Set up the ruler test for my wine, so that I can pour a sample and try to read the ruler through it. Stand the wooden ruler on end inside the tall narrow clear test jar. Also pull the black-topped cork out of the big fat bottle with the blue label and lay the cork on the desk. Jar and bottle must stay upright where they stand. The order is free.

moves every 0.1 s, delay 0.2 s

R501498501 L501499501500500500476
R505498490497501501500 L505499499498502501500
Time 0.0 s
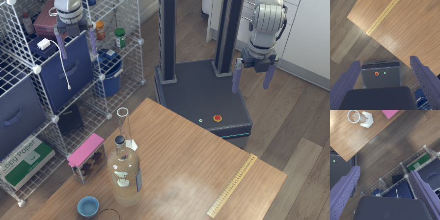C551 R435706470500600500401500484080e447643492 L561706434500600500401500484080e566643459

R511498473492504502500 L510498497494505502500
R518497458488506502500 L516498496491508503500
R523495450485508502500 L519497495489510503500
R525492446484508502500 L519496495488511502500
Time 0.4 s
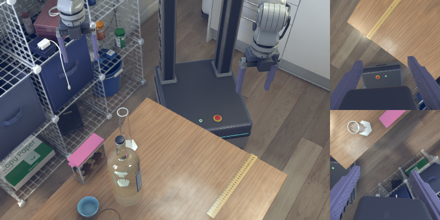C551 R438706460498600491401497488080e451643488 L564706433497600493401497490063e570643462

R526490446483508502500 L519494496488511502500
R526488447483508501500 L518493496487511502500
R527486448482508501500 L518492496487511502500
R528483449482508500500 L518491497487510501500
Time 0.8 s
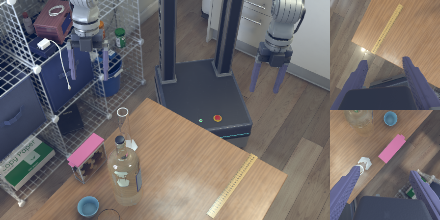C551 R448703437493595469400493502080e462643480 L571704430492597477400493507056e580643470

R529481451482507500500 L517490498487510500500
R530479451481507499500 L517488499486511500500
R531477453481507499500 L517487500486511500500
R528478461484506499500 L515487500487509499500
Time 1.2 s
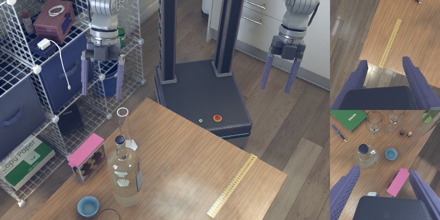C551 R461695414488582445401496516080e474643473 L579700429485590459403496525056e589643479

R523481471487504499500 L511489501490507499500
R514487483491503499500 L506492501494504500500
R506493493 L503496501
L501498501499500500500
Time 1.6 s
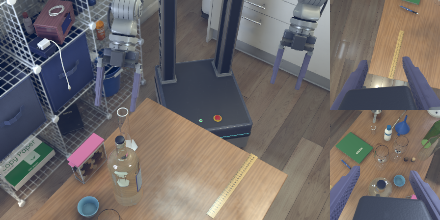C551 R469689403485573433402500522080e484643469 L583697429482585450406500534056e595643485

hold
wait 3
R500498502
hold
hold
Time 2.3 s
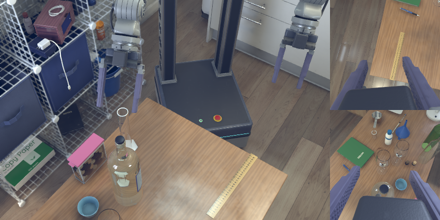C551 R469689403485573433402500522080e484643469 L583696429482585450406500534056e595643486

hold
R501499501
R501503501e500504500 L500503501e500504500
R501509501e500511501 L500509501e500511500
R500516501e500518501 L500517501e500518500
R500522501e499522499 L501523501e500522499
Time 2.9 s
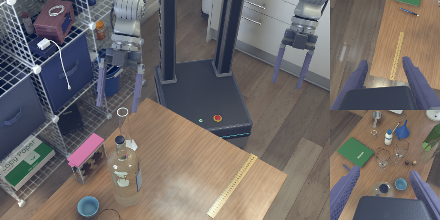C551 R469690403485573433402500522080e484645469 L583697429482585450406500534056e595645486

R500527501e499523497 L501528501e499523496
R501528501e499523496 L501529501e499523496
R501527501e499523497 L500528501e499523497
R501525501e500523499 L500526501e500523499
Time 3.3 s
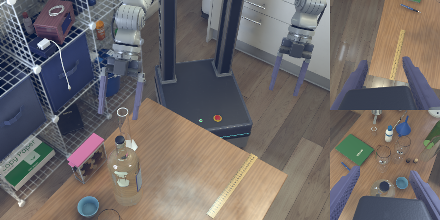C551 R469700403485573434402500522080e484655469 L583707429482585451406500534056e595655485

R500525501e500523499 L501526501e500523499
R500525501e500523499 L501526501e500523499
R500525501e500523500 L501526501e500523499
R501525501e500523500 L500526501e500523499
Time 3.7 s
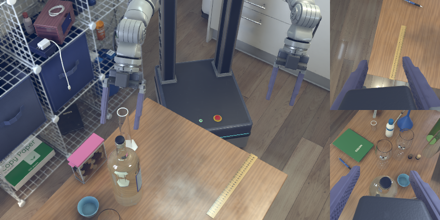C551 R469711403485574434402500522080e484665469 L583718429483586451406500534056e595665485

R501524501e500523500 L500526501e500523499
R501523501e500523500 L500525501e500523500
R500519501e500523503 L501521501e501523503
R500512501e500517502 L501513501e501517503
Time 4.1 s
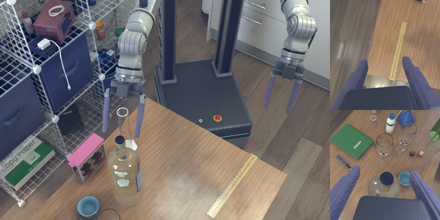C551 R469720403485574434402500522080e484675469 L583727429483586451406500534056e595675485

R500504501 L501505501
hold
hold
hold
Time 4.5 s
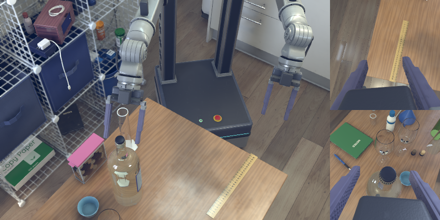C551 R469725403485573433402500522080e484679470 L583732429482585450406500534056e595679486

R501499500500500500464
R499499500
R498498499
R497498499
R498498500499500500500
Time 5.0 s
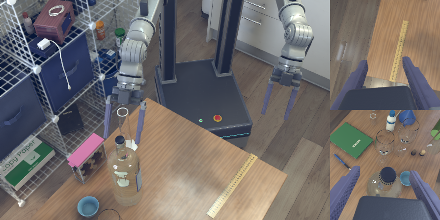C551 R469725403485572433402500522074e484679469 L583732429482585450406500534056e595679486

hold
R500498501
R500498501500500500460
R500499501500500500460
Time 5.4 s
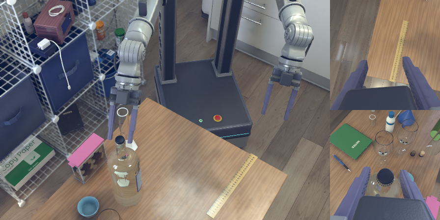C551 R468724402485572432402500522044e483679469 L583732429482585450406500534056e595679486

R500499501500500500460
hold
hold
R500498500500500500463
hold
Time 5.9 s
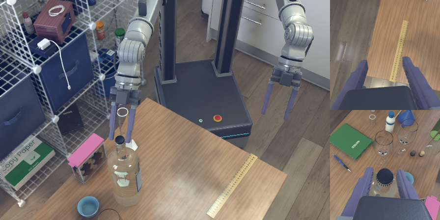C551 R468724402485572432402500522028e483679469 L583732429482585450406500534056e595679486

hold
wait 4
R501496500 L500496501
R501489500e501491500 L500490501e500491500
R501480500e501483501 L500481501e500483500
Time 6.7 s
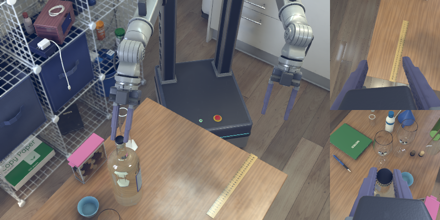C551 R468724402485572433402500522025e483679469 L583732429482585450406500534056e595679486

R501474503e501478502 L501475501e501478500
R501475502e500477501 L501476501e500477499
R501481501e500483501 L501482500e500483499
R500490501e500491500 Le500491500
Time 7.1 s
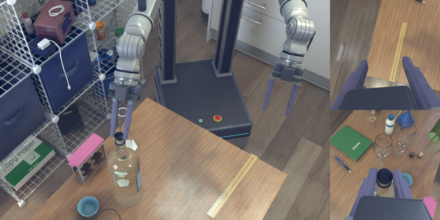C551 R468717402485572432402500522025e483671469 L583725429482584450406500534056e595671486

Re500498500 L500497501
hold
hold
hold
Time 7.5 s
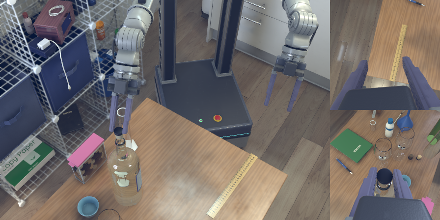C551 R468714402485572432402500522025e483668469 L583722429482585450406500534056e595668486

R511498511500499500500 L497497499498504501500
R521498522500498500500 L492495498497509501500
R529497531499497501500 L489493497496512502500
R531498535500496500500 L486492498495513502500
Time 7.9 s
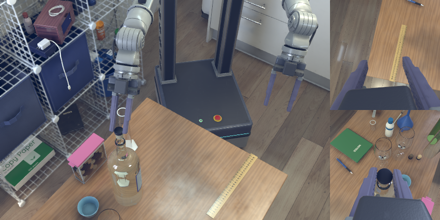C551 R470714405486572432402500521025e486668473 L582721429480584449407500537056e596668486

R531498537500496500500 L485492499495513503500
R530498536500497500500 L484492500495513503500
R524498530500497500500 L487493501496511503500
R518499522 L491494501497509502500
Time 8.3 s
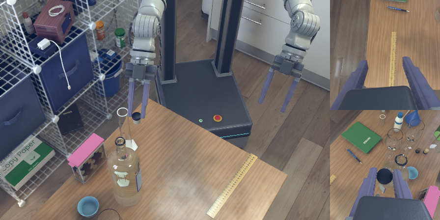C551 R484713421489572431401500516025e495668489 L575718428466579449417500555056e597668485

R510499512 L495496501
hold
hold
hold
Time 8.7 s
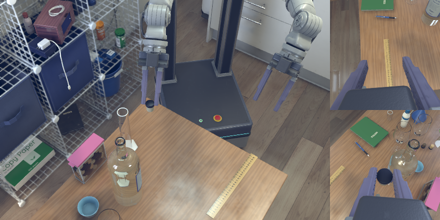C551 R489713426490572431401500514025e499668495 L573717428461577450421500562056e597668485

hold
R500499501 L501499501
R500502501e500503501 L501502501e500503500
R500506501e500507501 L501506501e500507500
R500510501e500512501 L500510500e500512500
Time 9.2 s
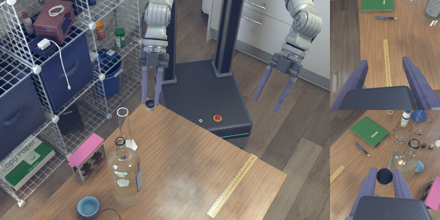C551 R489714426490572431401500514025e499669494 L573717428461577450421500562056e597669485

R500513500e500515501 L500514500e500515500
R501517500e500519500 L500517501e500519500
R501520501e500521500 L500521501e500521500
R501524501e500523499 L500524501e499523499
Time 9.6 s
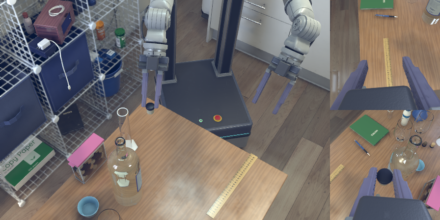C551 R489719426490572431401500514025e499675494 L573722428461577450421500562056e597675485

R500527501e499523498 L501527500e499523497
R500527500e499523497 L501527500e499523497
R500526501e499523499 L500526501e499523499
R500525501e500523499 L500526501e499523500
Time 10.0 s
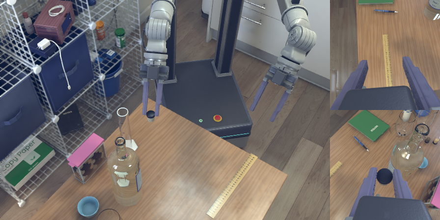C551 R489729426490573432401500514025e499685494 L573732428461578451421500562056e597685484

R500526501e500523499 L500526501e499523499
R500525500e500523499 L500526501e500523499
R501525500e500523500 L500525501e500523500
R501524501e500523500 L500525501e500523500
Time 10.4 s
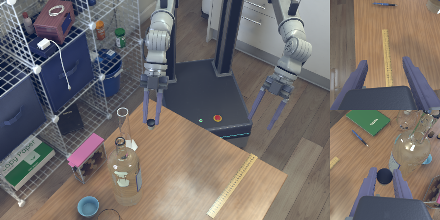C551 R489741426490573432401500514025e498695494 L573744428462578451421500562056e597695484

R501524501e500523500 L501525501e500523500
R500525501e500523500 L501526501e500523499
R500525501e500523499 L500526500e500523499
R500526501e500523499 L500526500e500523499
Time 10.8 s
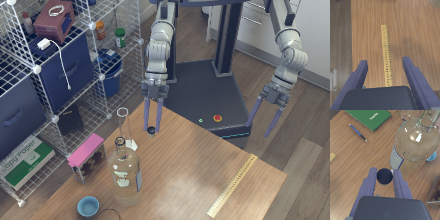C551 R489749426490573432401500514025e499704494 L573752428462578451421500562056e597704484

R500525500e500523499 L500526501e500523499
R500526500e500523499 L501526501e500523500
R500524501e500523500 L500524501e500523500
R501524501e500523501 L500525500e500523500
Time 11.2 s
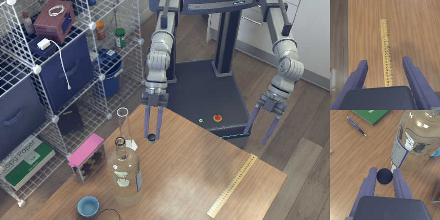C551 R489759426490573432401500514025e499715493 L573763428462578451421500562056e597715484

R501524501e500523500 L500525500e500523499
R500525500e500523500 L501525500e500523499
R500526500e499523499 L501526501e500523500
R500525501e500523499 L500526501e500523500
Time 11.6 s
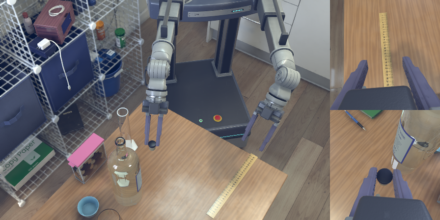C551 R489769426490573432401500514025e499724494 L573772428462578451421500562056e597724484

R501526501e500523500 L500526501e499523499
R500524501e500523500 L500525501e500523500
R500524500e500523500 L500525501e500523500
R500525501e500523500 L500526500e500523499
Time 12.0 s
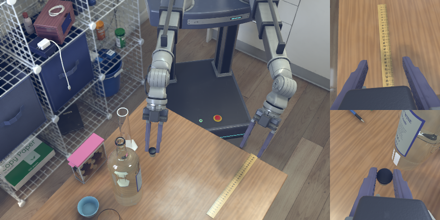C551 R489780426490573432401500514025e499734494 L573784428462578451421500562056e597734484

R501526501e500523499 L501526500e500523499
R501525501e500523500 L501525500e500523500
R500524500e500523500 L500525501e500523500
R500523500e500523500 L500524501e500523500
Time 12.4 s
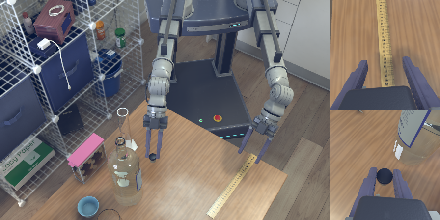C551 R489789426490573432401500514025e499745494 L573793428462578451421500562056e597745484

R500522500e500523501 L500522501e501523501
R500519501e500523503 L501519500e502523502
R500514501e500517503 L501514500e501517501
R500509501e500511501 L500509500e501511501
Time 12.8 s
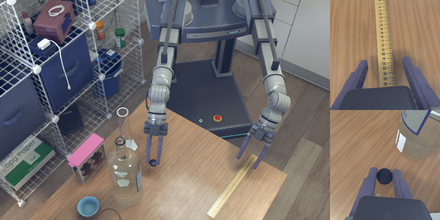C551 R489800426490572431401500514025e499754494 L573803428461577450421500562056e597754485

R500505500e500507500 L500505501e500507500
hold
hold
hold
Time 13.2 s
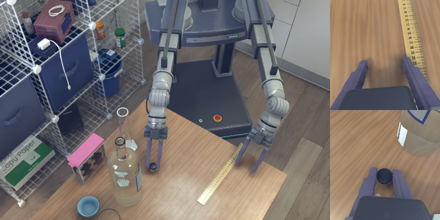C551 R489803426490572431401500514025e499758494 L573806428461577450421500562056e598758485

R501499501500500500536 L488498513499500501500
L477497525
L478499530
L487501525501499499500
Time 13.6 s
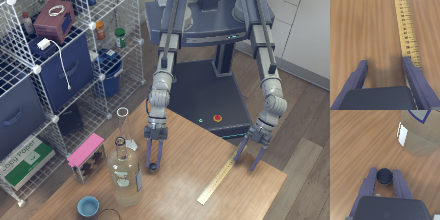C551 R489803426490572431401500514025e499758495 L567806435460576449421500562056e594758490

L494502515
hold
hold
hold
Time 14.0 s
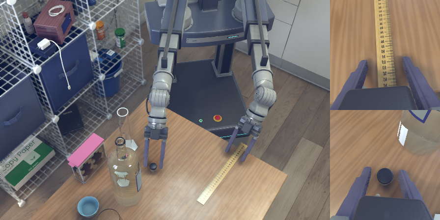C551 R489803426490572431401500514054e499758495 L564806440461577450421500561056e590758497

L500499500500500500500
hold
hold
R500498500
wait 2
L500499500500500500492
L499501499501500499500
L498502498502500499500
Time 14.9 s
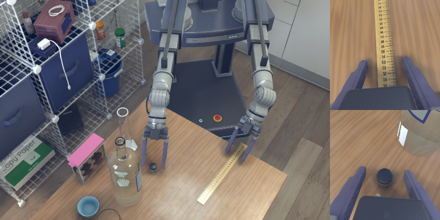C551 R489803426490572431401500514061e499758494 L564806440461577450421500561056e590758496

L497503497502500499500
L498503498502500498500
L499503499503500498500
L500503500503500498500
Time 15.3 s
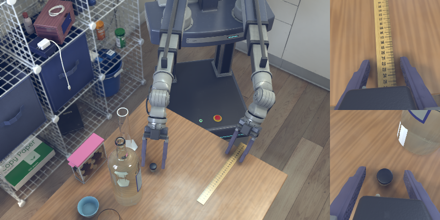C551 R489803426490572431401500514061e499758494 L563808438463579452421500561048e588758494

L500503500503500498500
L500499500500500500500
hold
hold
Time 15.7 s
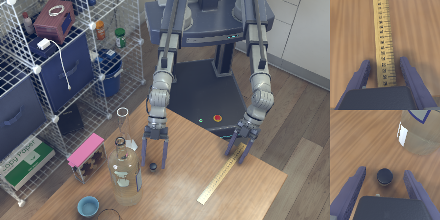C551 R489802427490571431401500514061e499758494 L563809438464581454421500561048e588758492

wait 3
L500499500500500500460
L500499500500500500460
L500499500500500500460
hold
hold
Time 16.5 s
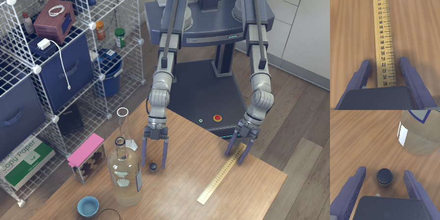C551 R489803426490572431401500514061e499758494 L563809438464581454421500561044e588758492

L500499501500500500460
hold
hold
hold
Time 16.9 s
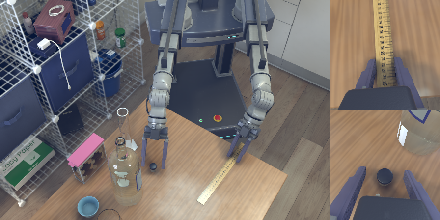C551 R489803426490572431401500514061e499758494 L563809438464581453421500561029e588758493

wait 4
R500496500 L500496500
R500493500 L500493500
R500489501e500490500 L500489500e500490500
R501485501e500487501 L500486501e500487500
R501481501e500483501 L500482501e500483500
